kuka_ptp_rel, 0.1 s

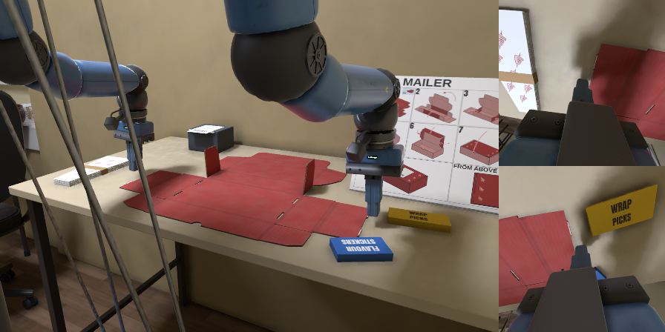R joints 11 6 80 -4 -85 -10, 460 -305 36, 0 -8 -100, -1 -100 8, 0. L joints 11 6 79 -5 -84 -11, 464 305 36, 0 8 -100, -1 -100 -8, 0. Torso joints 794. Base. Camera -215 -384 325, 85 44 -30, 46 -89 0

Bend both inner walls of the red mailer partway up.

R: PTP_REL {A1 0.18, A2 -0.02, A3 -0.53, A4 0.34, A5 0.60, A6 -0.17}
L: PTP_REL {A1 0.05, A2 0.04, A3 -0.61, A4 0.23, A5 0.63, A6 -0.03}
L: GRIP(0.1)
